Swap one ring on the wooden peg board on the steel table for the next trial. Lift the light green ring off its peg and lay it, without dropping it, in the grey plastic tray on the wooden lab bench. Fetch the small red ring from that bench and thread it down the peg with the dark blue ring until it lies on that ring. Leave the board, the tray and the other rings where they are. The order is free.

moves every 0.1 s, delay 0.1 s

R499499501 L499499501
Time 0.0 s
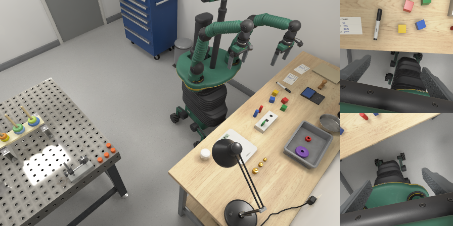C551 R611736540500600500416500445110e563708586 L693753568500600500417500445110e651711628

B503501505
B510504517
L501499500 B518507532
B526510546
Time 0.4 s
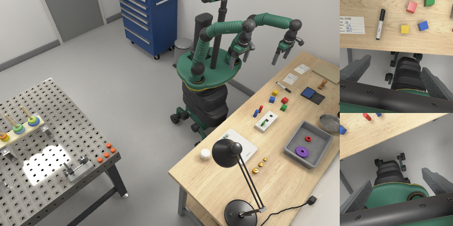C551 R615736539501600500418500442110e566708584 L697753570501600500419501442110e653711629

B533513558
B537516566
B538517568
B537516567
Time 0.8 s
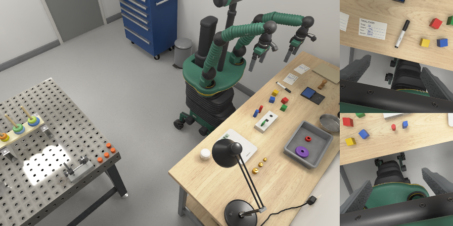C551 R646736536500600500430500428110e586709573 L721753582500600500430500428110e665711632

B534514562
B529511552
B522508538
B513505522
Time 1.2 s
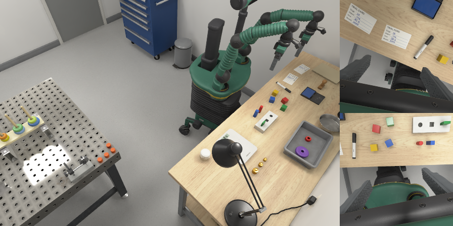C551 R676736540500600500444500417110e611708565 L741754598500600500444500417110e677711637

hold
hold
hold
hold
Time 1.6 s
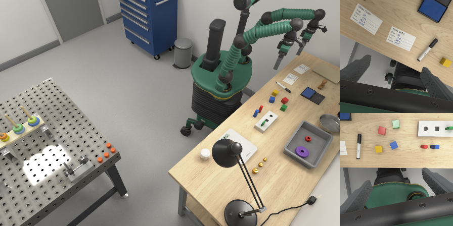C551 R679736542500600500446500416110e616708564 L743753601500600500446500416110e680711639

hold
hold
hold
hold
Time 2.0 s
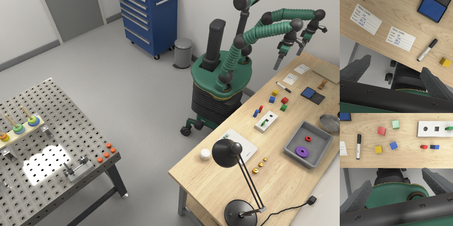C551 R679736541500600500446500416110e616708564 L743753600500600500446500416110e680711639

hold
hold
R502502496499500499500
R505506490499501498495
R509512480498501497500
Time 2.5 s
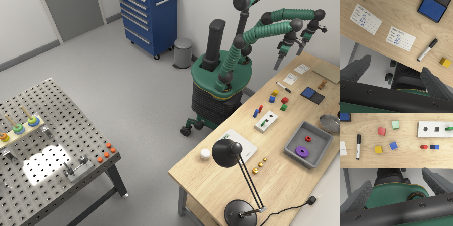C551 R679737541500600499446500416110e616708564 L743753600500600500446500416110e680711639

R514518471497502496494
R519522464496502495500
R521525461495503494496
R521526459494503494500
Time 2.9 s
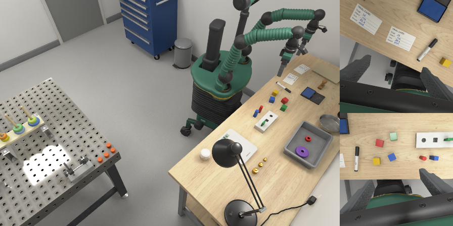C551 R685744530505600496444500417099e618709563 L743753600500600500446500416110e680711639

R521525459494503494495
R521525459494502493500
R522525459494502493495
R522525459495503493500
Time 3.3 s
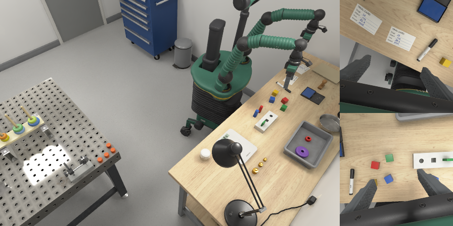C551 R695755512513598489441499420090e621710559 L743753600500600500446500416110e680711639

R522525459495503493495
R522525459494502493500
R521525459494503493495
R521525459494503493500
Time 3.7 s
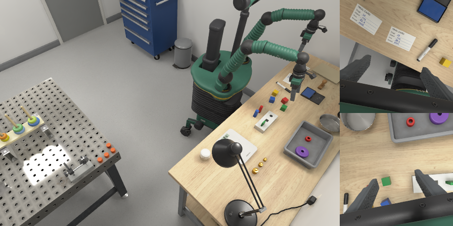C551 R705767495521596482438499422080e627712553 L743753600500600500446500416110e680711639

R522525459494502493495
R522525459494502493500
R522525459494503493495
R521524458494503493500
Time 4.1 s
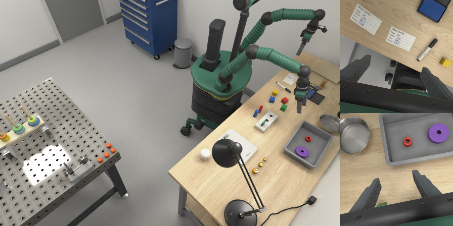C551 R714778478528592474435499424070e635716546 L743753600500600500446500416110e680711639

R521524459495503493496
R520522462495502494500
R518519467495502494500
R513513477496502495500
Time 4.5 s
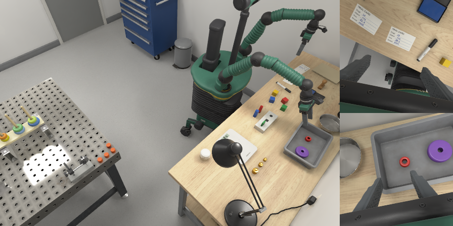C551 R723789461535588467432500427061e642724537 L743753600500600500446500416110e680711639

R508508486497501497500
R503502494
hold
R500498501
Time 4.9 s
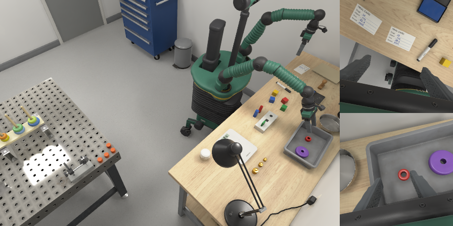C551 R727794453538585464431500428061e646728533 L743753600500600500446500416110e680711639

hold
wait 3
R499497502
hold
R499497502
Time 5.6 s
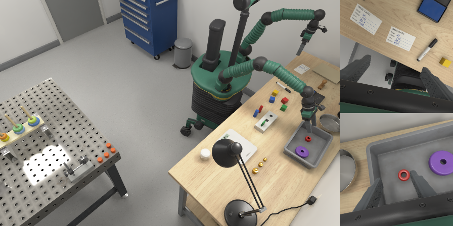C551 R727794454538585463431500428061e646727533 L743753600500600500446500416110e680711639

hold
R499498501
hold
R499500498
R501503494
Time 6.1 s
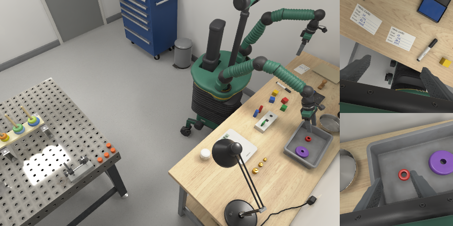C551 R727793454538585463431500428061e645727533 L743753600500600500446500416110e680711639

R503508488
R504516481500500499500
R504524481
R502528487
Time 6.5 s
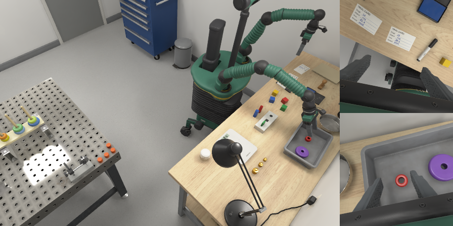C551 R729799448538585464431500428061e648731529 L743753600500600500446500416110e680711639

R501527494
R499523499
R499517501
R499513502
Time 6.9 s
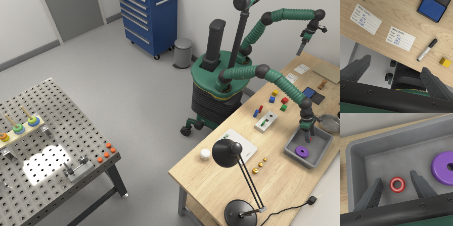C551 R730810445538585464431500428061e650736525 L743753600500600500446500416110e680711639

R499509501
hold
hold
hold
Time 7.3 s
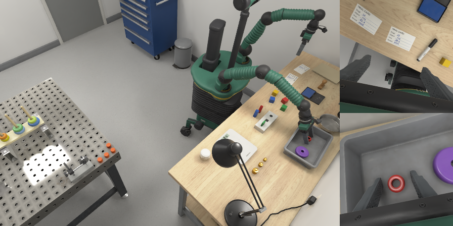C551 R729814445538585463431500428061e650737525 L743753600500600500446500416110e680711639

R500498501500500500465
hold
hold
R499498501
hold
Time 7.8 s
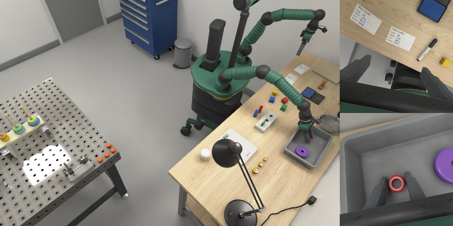C551 R730814445538585463431500428035e650737525 L743753600500600500446500416110e680711639

hold
R499495501
R499490501
R499479501
R499466501
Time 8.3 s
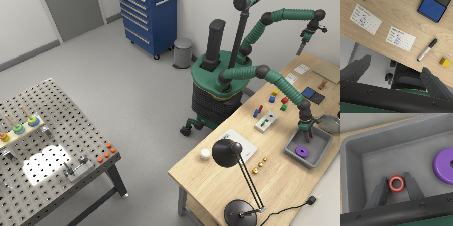C551 R729812445538585463431500428035e650737525 L743753600500600500446500416110e680711639

R499456503
R498449506500499500500
R496448511500498500500
R494449518500496500500
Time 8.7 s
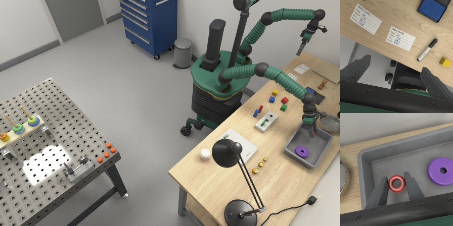C551 R729796446539585464431500428035e648733527 L743753600500600500446500416110e680711639

R492454527500493501500
R490459535500492501500
R488464542500490500500
R486469546501489500500
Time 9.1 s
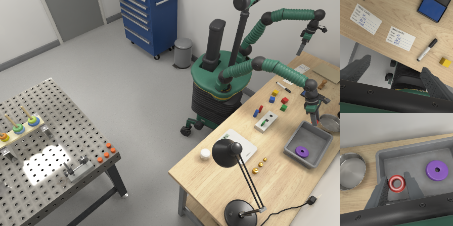C551 R726777456541585466437500422035e642725534 L743753600500600500446500416110e680711639

R486473548501489500500
R486474548501489501500
R486474548501488501500
R485475548501488501500
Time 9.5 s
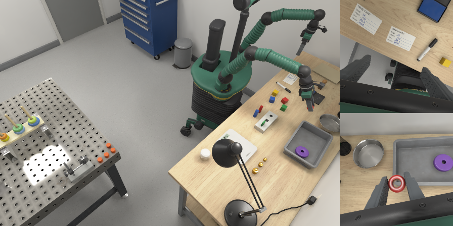C551 R721765475547584473450500413035e630715545 L743753600500600500446500416110e680711639

R485475548501488501500
R485474548500488501500
R486475547501489500500
R487477544501490500500
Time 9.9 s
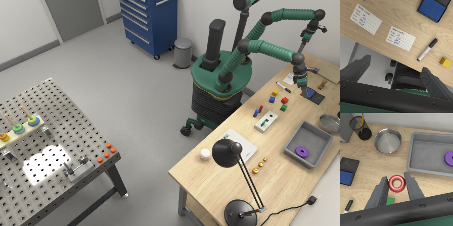C551 R714754494550585481465499406035e620710556 L743753600500600500446500416110e680711639

R489481536501491501500
R492487525500493501500
R496492514
R498496506
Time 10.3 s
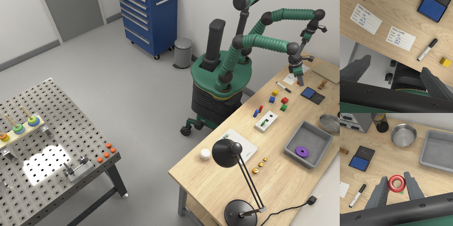C551 R710746509552585487477499403035e614708563 L743753600500600500446500416110e680711639

R499498502501499500500
R499499501
R499499500500500500500
hold
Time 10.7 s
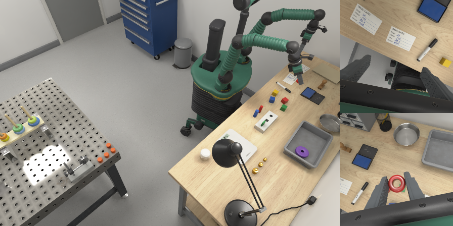C551 R709746511552585489479500402035e613708563 L743753600500600500446500416110e680711639

R499499501 B500497497
B500492493
B500487490
B500483486
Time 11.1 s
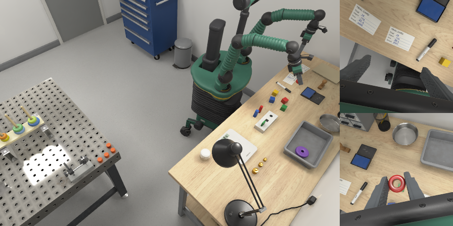C551 R708746509551585488477500403035e612708562 L742754599500600500445500417110e679711637

B500479482
B499475479
B499472475
B499468471
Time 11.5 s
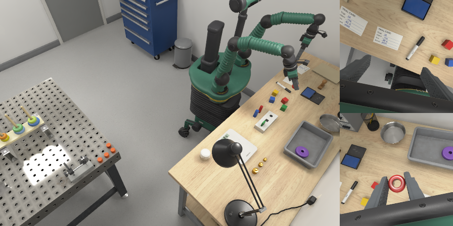C551 R697746497551585485472500404035e604708555 L736753584500600500441500420110e675711626

B499463468
B499459465
B498456462
B498453459
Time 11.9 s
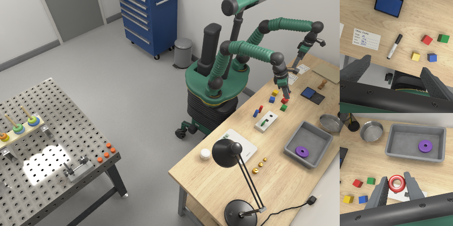C551 R676746478549585480463500407035e589708544 L723753561500600500433500426110e667711608

B498450456
B498446454
B497443451
B497441449
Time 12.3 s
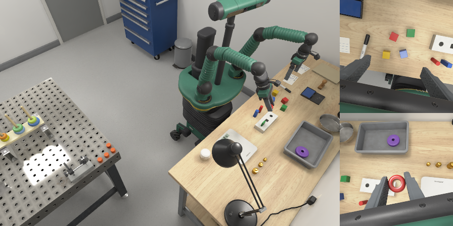C551 R644746454546585474451500413035e566708532 L702753530500600500424500435110e652711585

B497438446
B497436444
B496434443
B496432441
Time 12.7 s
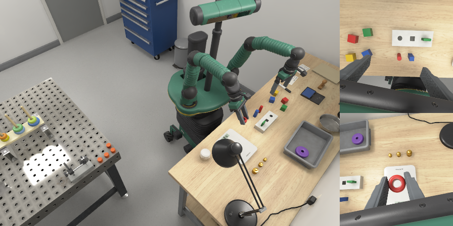C551 R600746431541585467438500422035e537708521 L670753497500600500414500448110e630711559

B496430439
B496428438
B496427437
B495427437
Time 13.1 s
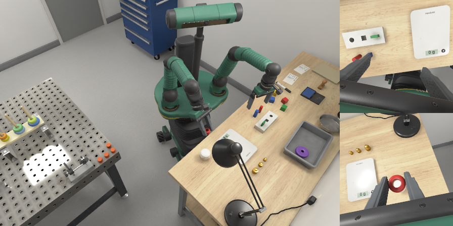C551 R547746414534585460424500435035e501708514 L627753466500600500406500465110e600711534

B495426436
B496425435
B496425435
B495426435
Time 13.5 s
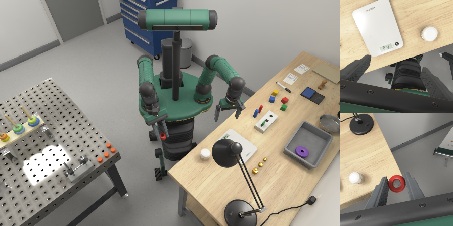C551 R488746407526585454413500451035e463708514 L577753442500600500401500484110e563711515

B495426435
B495426436
B496427437
B496428438
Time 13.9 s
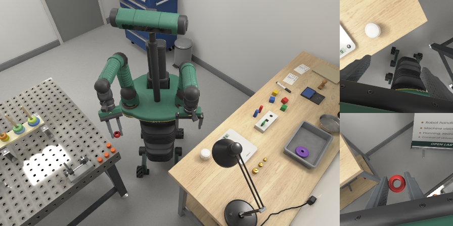C551 R429746412517585450405500469035e425708522 L523753429500600500400500504110e524711503

B496429439
B496431440
B496433441
B496434443
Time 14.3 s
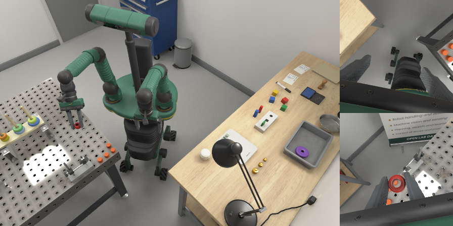C551 R374746427507585448401500487035e391708536 L469753426500600500403500523110e484711498

B496436445
B497439447
B497442450
B497445452
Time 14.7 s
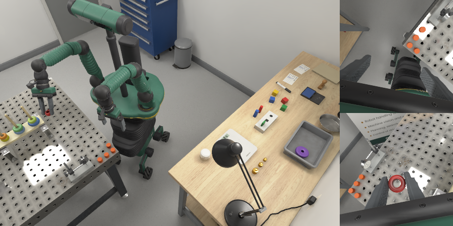C551 R327746450498585447400500504035e363708554 L422753433501600500408500539110e449711501

B498448454
B498451457
B498454461
B498458464
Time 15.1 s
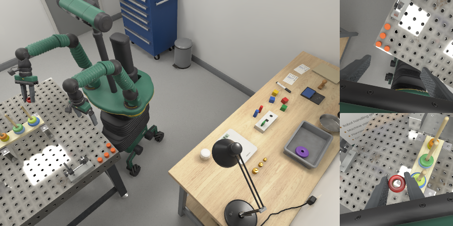C551 R293746475491585448402500518035e343708572 L384753444501600500414500552110e420711508

B499461466
B499465469
B499469473
B499473477
